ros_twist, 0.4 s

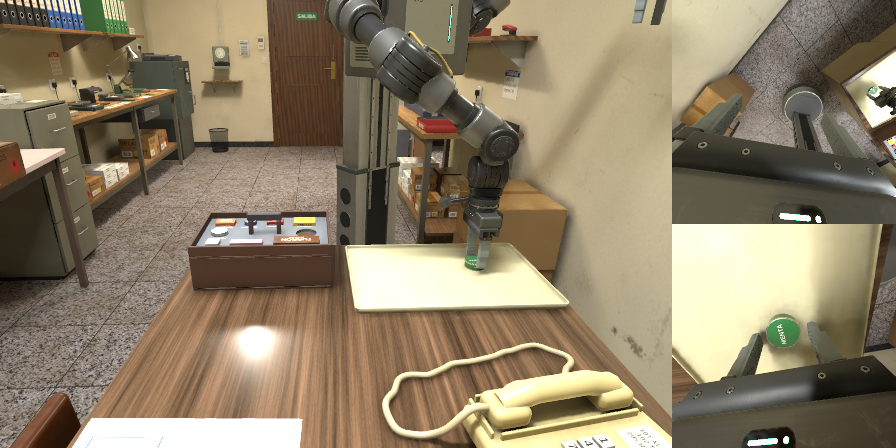R 506 -201 32, 0 0 -100, -83 56 0, 63. L 538 377 567, 0 0 -100, 0 -100 0, 110. Base. Camera 1045 -1031 489, -74 56 -37, 60 80 0

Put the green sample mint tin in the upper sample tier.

right_twist: {linear: {x: 0.000, y: 0.000, z: -0.014}, angular: {x: 0.00, y: 0.00, z: 0.00}}
right_gripper: {position: 0.063}
left_twist: {linear: {x: 0.000, y: 0.000, z: 0.000}, angular: {x: 0.00, y: 0.00, z: 0.00}}
left_gripper: {position: 0.110}
cmd_vel: {linear: {x: 0.000, y: 0.000}, angular: {z: 0.000}}
